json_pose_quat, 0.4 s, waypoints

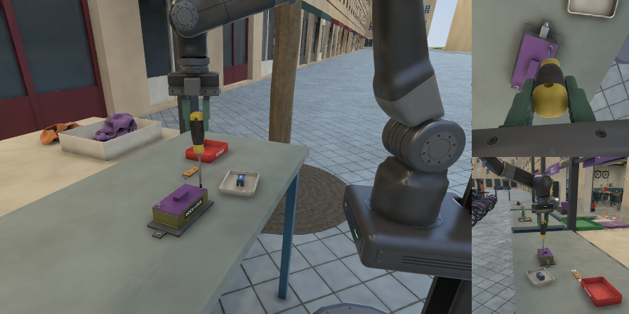R 563 35 225, 0 0 -100, -99 -15 0, 31. Base. Camera 364 643 404, 16 -91 -38, -99 -17 0
{"arm": {"position": [0.563, 0.035, 0.225], "rotation": [0.002, 0.759, -0.651, 0.001], "gripper": 0.031}, "base": [0.000, 0.000, 0.000]}

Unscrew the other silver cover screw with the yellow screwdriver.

{"arm": {"position": [0.561, 0.034, 0.223], "rotation": [0.003, 0.974, -0.228, 0.002], "gripper": 0.000}}
